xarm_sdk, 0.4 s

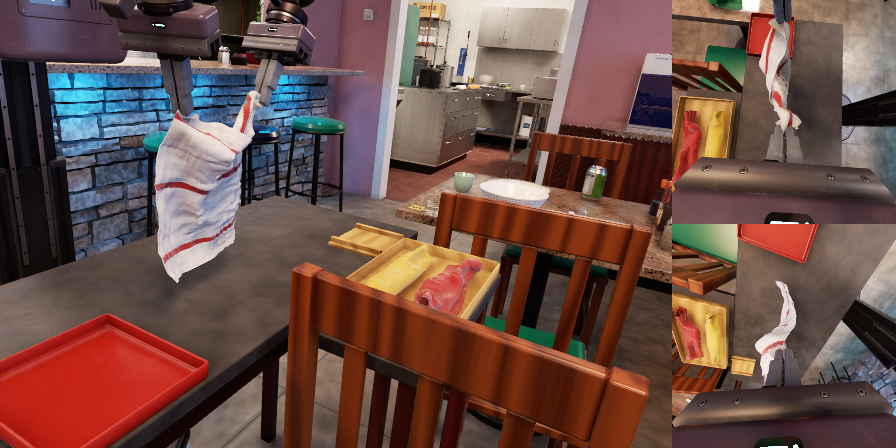R 454 -54 300, -12 28 -95, -92 -38 0, 1. L 435 133 301, 0 -43 -91, -100 -1 0, 2. Base. Camera 964 -519 379, -46 82 -33, 85 51 8
right.set_servo_cartesian([453.7, -54.3, 300.0, 179.9, 17.8, -67.6])
right.set_gripper_position(9)
left.set_servo_cartesian([435.3, 132.9, 300.8, 179.8, -25.2, -89.6])
left.set_gripper_position(18)
base.move(0.0, 0.0, 0.0)

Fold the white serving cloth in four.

right.set_servo_cartesian([479.0, -41.7, 339.4, 180.0, 18.0, -79.8])
right.set_gripper_position(0)
left.set_servo_cartesian([469.4, 151.3, 340.0, 179.9, -24.9, -89.6])
left.set_gripper_position(0)
